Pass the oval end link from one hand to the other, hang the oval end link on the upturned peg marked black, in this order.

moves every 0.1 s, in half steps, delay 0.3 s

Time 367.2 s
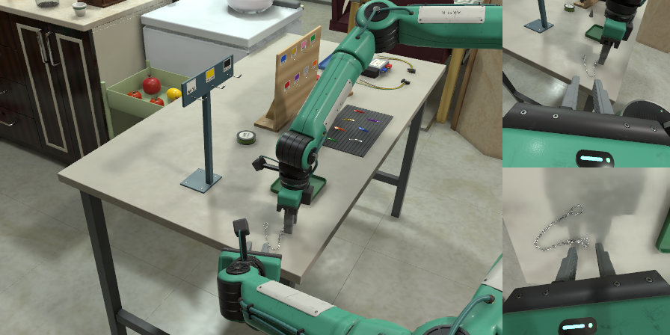C534 R528699485500600499532501595030e578595547 L507677443515539591599500484022e559618332

R503474510 L504500514e497514511
R504456515e504466514 L504502524498498501500e498522515
R505442519499502502500 L505504534496498501500e497526519
R506430521491502506500 L507506542496498501500e494526524
R508428521480504511482 L509508547496498501500
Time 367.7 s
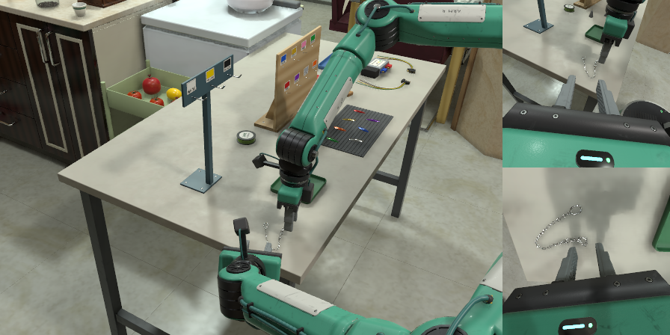C534 R528697486500600499532501595030e579593548 L508677445515539591599500484034e559619332

R510432516468506519500 L507506550496496501500
R513438509458508528500 L510506551496496501500
R514442505449508532500 L509506549
R516442500441508536500 L507508548496498501500
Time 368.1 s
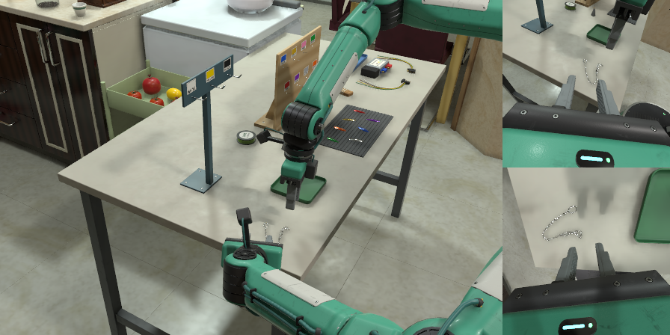C534 R529685490496600495534506594030e583583558 L508679452514541590599500485034e558623337

R516442500439510537500 L506512546496496501500
R517440502439510537500 L509512547
R518440504440510539500e595566568 L508516545498498501500
R519440503440512539500e596580555 L508518544
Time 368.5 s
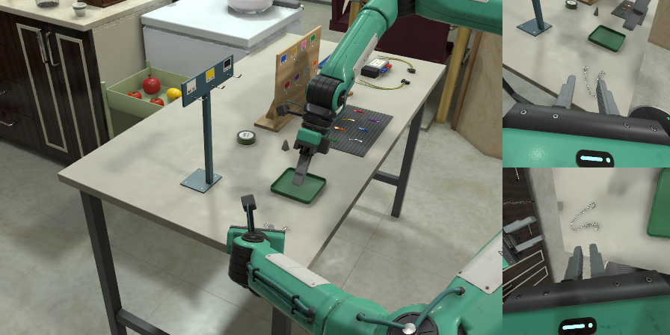C534 R531671491475589463534544583012e600585581 L510681463512543589599500487034e554625343

R522438504439510537500e591592538 L509520541
R524436506438510537500e582594521 L508526539
R523436508438512539500e566584507 L510526539
R522438506442510538500e547570496 L510526539
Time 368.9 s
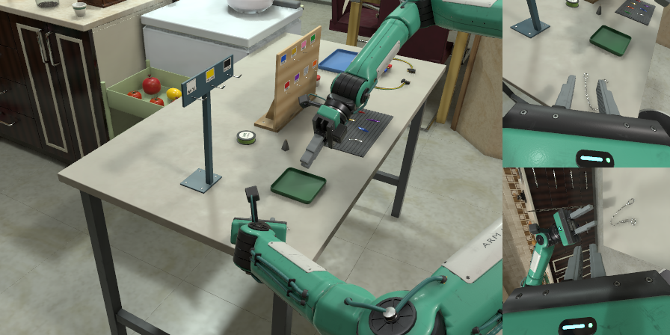C534 R535656491447548430518587546012e621599597 L511685474510545589599500489034e551628350

R521444509447508535500e528556490 L507522535
R519452509454508529500e515548486 L506518529
R514466507466506521500 L505512519
R509478502479504514500 L505508511
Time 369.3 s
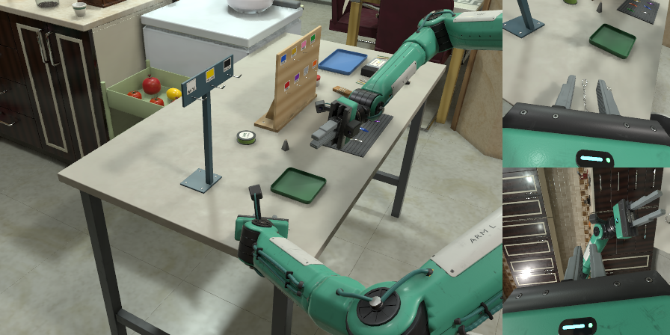C534 R540641493435498424494600503012e637617600 L513691483510545589599500489034e550632358

R506490498488502507500 L503504505
hold
hold
hold
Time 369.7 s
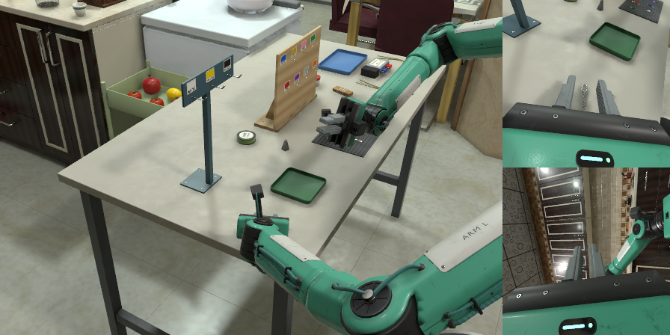C534 R542633496434468432477595478012e640625598 L514694488510545589599500489034e550635362

R502498499
hold
R501498498 L501498496
R501498496
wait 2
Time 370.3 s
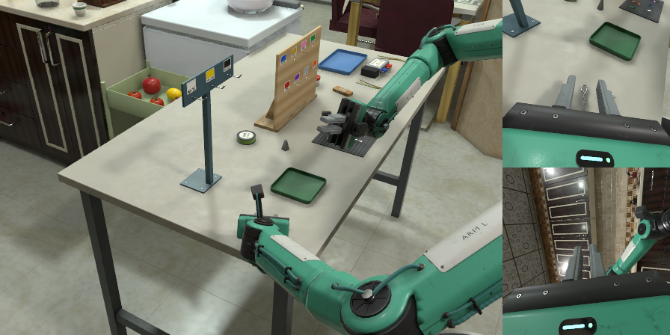C534 R543633495434466433476594476012e640626597 L514695488510545589599500489034e550635363

hold
L502500499500500500488
L501502502
L502506506
L502506506
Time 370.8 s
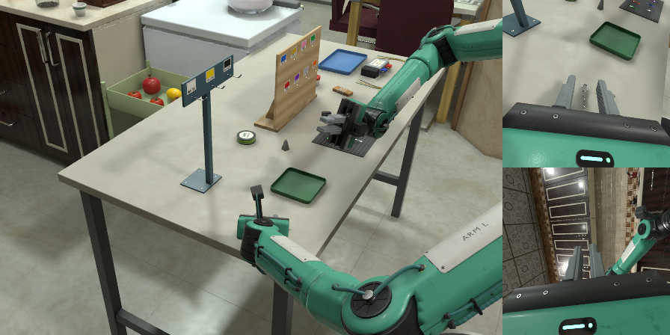C534 R542633495434466433476594476012e640626597 L513695488510545589599500489034e550635362

L503506505498500501500
L503506505
L503506505
L503508503
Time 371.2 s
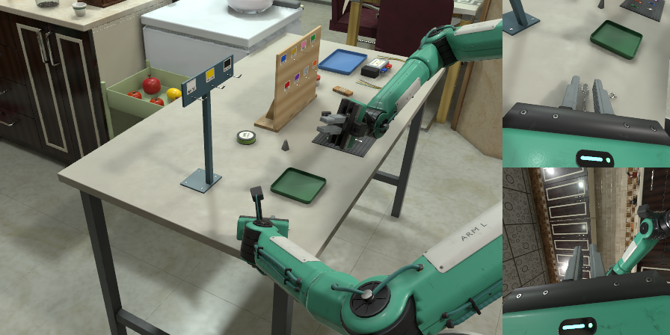C534 R542633495434466433476594476012e640626597 L513696489510545589599500489022e550636364

L503508503
L503506503
L501506504
L503508503
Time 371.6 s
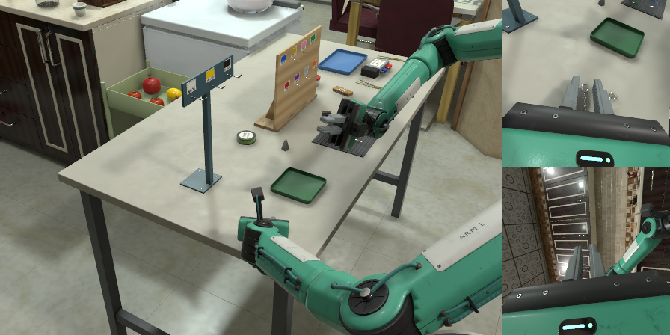C534 R543633495434466433476594476012e640626597 L514698490510546588599500489022e550637365

L505508505
L503506505
L502498499
hold
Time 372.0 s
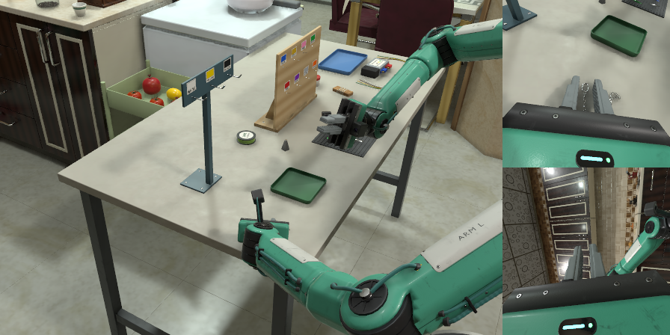C534 R543633495434466433476594476012e640626597 L514700491510546588599500489022e550638367

hold
hold
hold
hold
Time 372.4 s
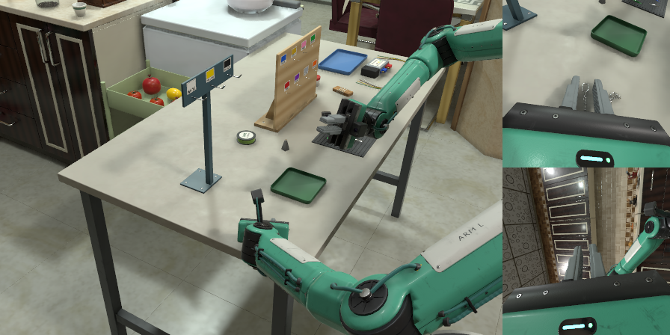C534 R542633495434466433476594476012e640626597 L514700491510546588599500489022e550639367

hold
L502498499500500500478
hold
hold
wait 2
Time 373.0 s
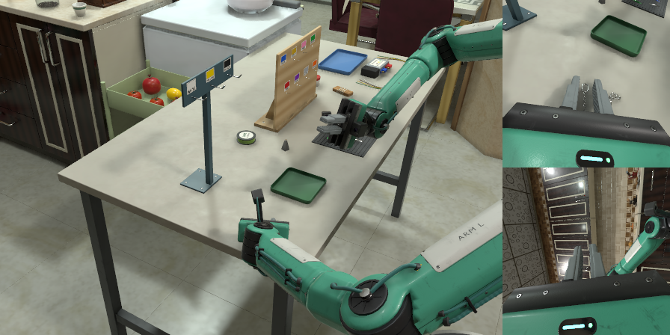C534 R543633495434466433476594476012e640626597 L514700491510546588599500489012e550638367

hold
L502490499
R501498498 L502480499
R499496496 L501466498
R497496495 L503452497
R497496495 L507434496502506499500
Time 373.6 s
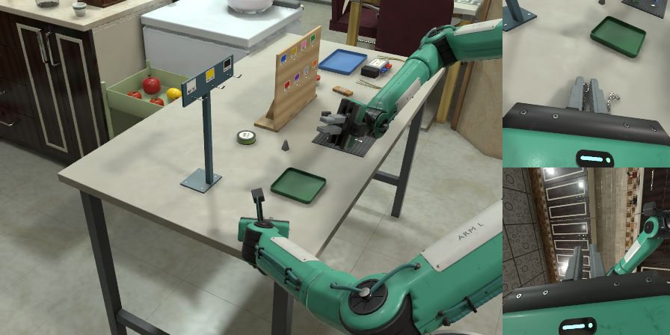C534 R542633495434466433476594476012e640626597 L514699491510546588599500489011e550638366

R497496495 L511420495504514499500
R497494495 L517408493504520499500e482458488
R496494493 L522402490504526499500e482456488
R494496493 L528396488505530497500e483458492
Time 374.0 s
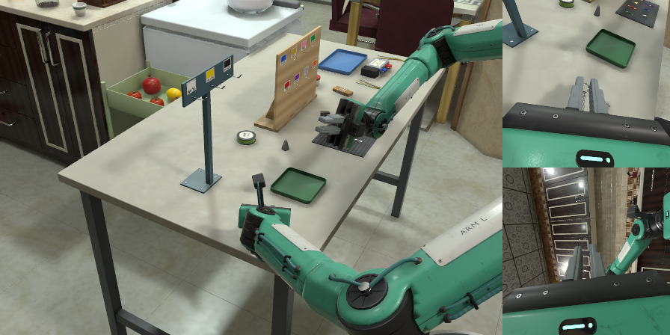C534 R541633494434466433476594476012e639626597 L515687490512545588599500486011e548632363

R494494493 L529392486505532497500
R491492490 L529388486505534497500
R488490485 L531388485507536496500
R482488480 L529390484507534496500
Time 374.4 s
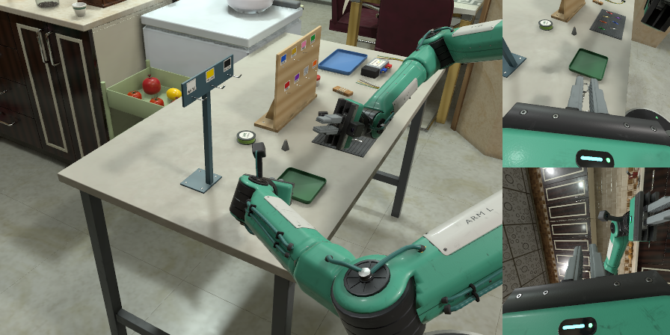C534 R540632493434466433476594476012e637627596 L520666488530542586595499467011e544623360

R479488477 L529392484507534496500e483464515
R482488478 L525402485506530498500e484466517
R485488481 L522418488504526499500e486472518
R490492486 L518440491503520497500e488478518
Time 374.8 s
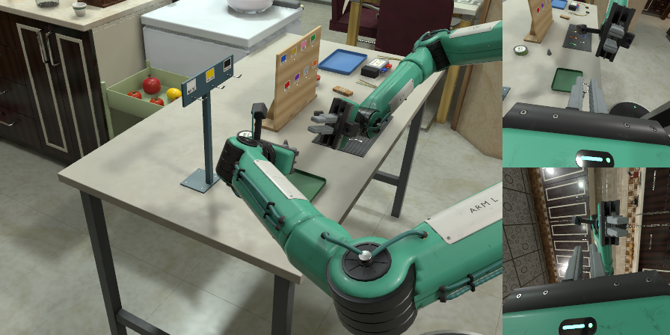C534 R536630490434466433476594476012e634628594 L525642485551537577583499445011e541615360

R495494491 L511460495503512497500e493488512
R499496496 L508480498502506499500e496498509
L504492499
hold
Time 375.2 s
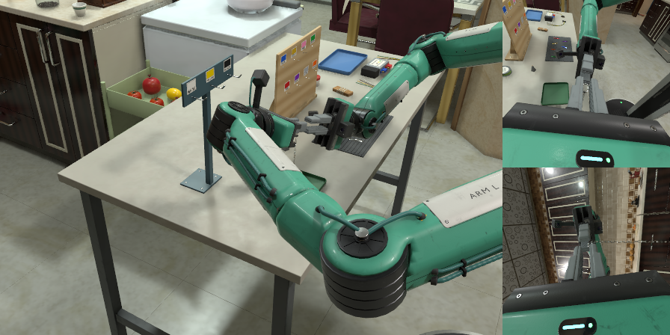C534 R533628486435466433476594476012e630629591 L529627482564535569573500432011e538608362

hold
hold
hold
hold
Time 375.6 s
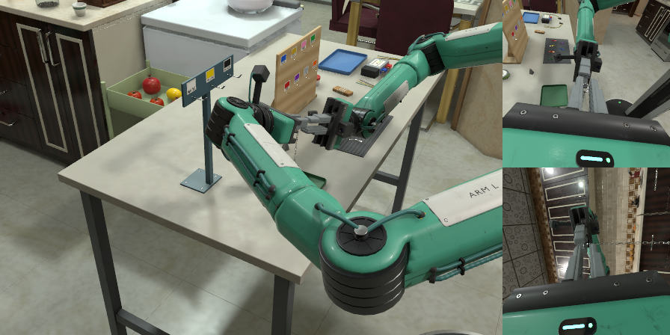C534 R533628486434466433476594476012e629630591 L530625482566534567571500430011e538607363

L504500501
hold
hold
hold
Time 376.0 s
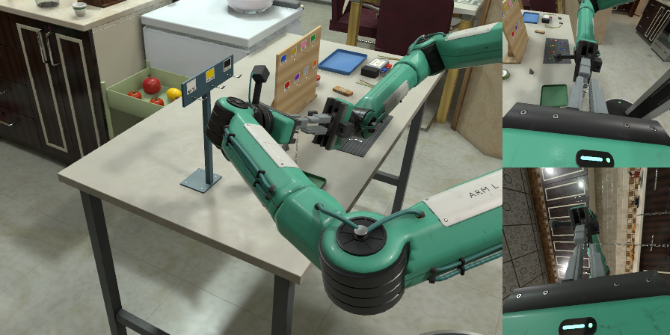C534 R533628486434466433476594476012e629630591 L530625482566534567571500430011e538608363

hold
hold
hold
hold
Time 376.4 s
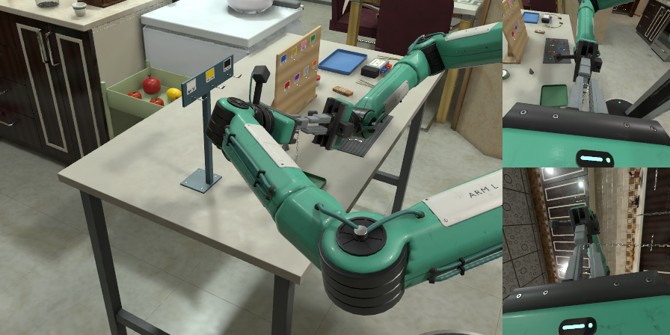C534 R533628486434466433476594476012e630630591 L530625482566534567571500430011e538608363

hold
hold
hold
R501496498
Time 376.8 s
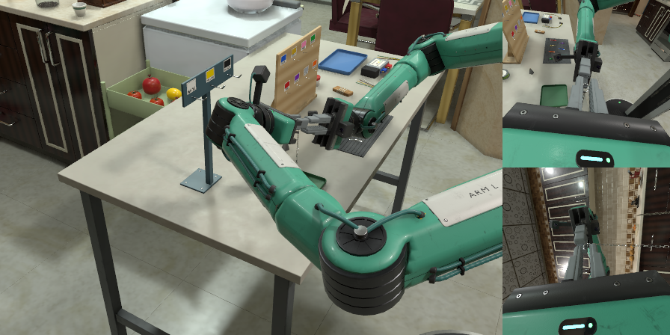C534 R533628486434466433476594476012e630630591 L530625482566534567571500430011e538608363

R500494494
R500492492
R500492492
R498492492
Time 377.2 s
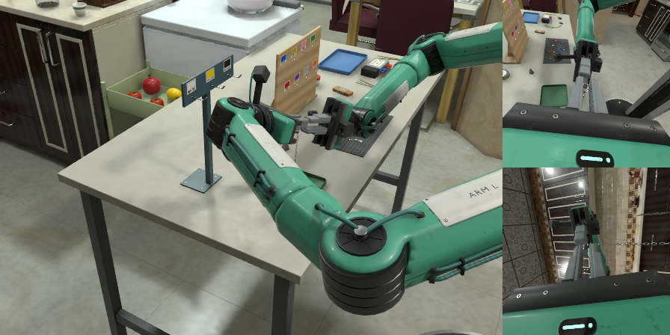C534 R532628485434466433476594476012e629630591 L530625482566534567571500430011e538608363

R498490492
R498490492
R498492492
R498494492
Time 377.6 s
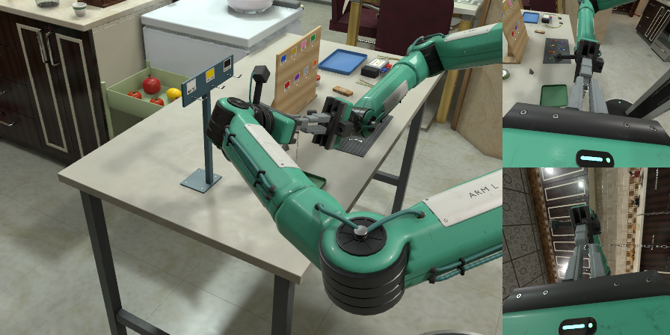C534 R532627484434466433476594476012e628630590 L530625482566534567571500430011e538608363

R496496493
R496496493
R495494491
R495494491
